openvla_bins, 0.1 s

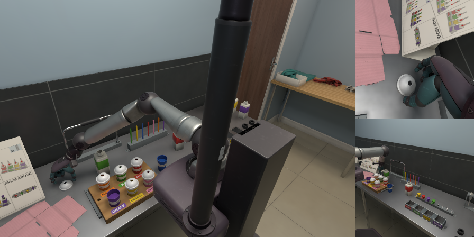R -543 296 980, -5 86 51, -96 9 -25, 47, tips 15 5 124, 15 89 126, 6 43 74, -10 40 66, -21 39 60. Base. Camera 828, 5 -85 -52

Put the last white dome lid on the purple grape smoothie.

128 132 130 128 128 128 124 128 128 128 128 128 128 128 128 128 128 128 128 128 128 128 128 128 128
